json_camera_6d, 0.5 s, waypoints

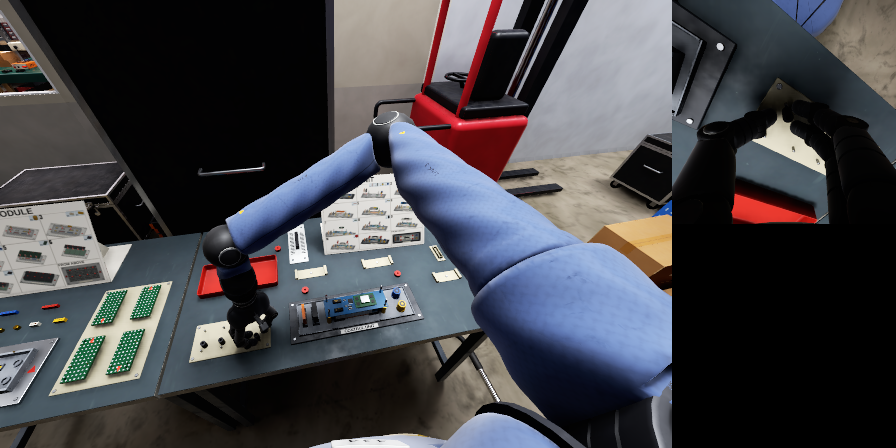R -236 324 738, -4 76 65, -75 41 -52, 18, tips 0 -21 177, 15 19 178, -15 19 178. Base. Head -12 43. Camera 778, 0 -73 -68
{"arm": {"position": [-0.236, 0.324, 0.738], "rotation": [0.659, 0.513, -0.551, -0.751, 0.407, -0.520], "gripper": 0.018, "thumb": [0.000, -0.021, 0.177], "index": [0.015, 0.019, 0.178], "middle": [-0.015, 0.019, 0.178]}, "base": [0.000, 0.000, 0.000], "head": [-0.202, 0.749]}

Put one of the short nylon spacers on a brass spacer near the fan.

{"arm": {"position": [-0.236, 0.326, 0.740], "rotation": [0.658, 0.514, -0.550, -0.751, 0.407, -0.520], "gripper": 0.007, "thumb": [0.000, -0.015, 0.177], "index": [0.015, 0.013, 0.178], "middle": [-0.015, 0.015, 0.178]}, "base": [0.000, 0.000, -0.001], "head": [-0.204, 0.750]}
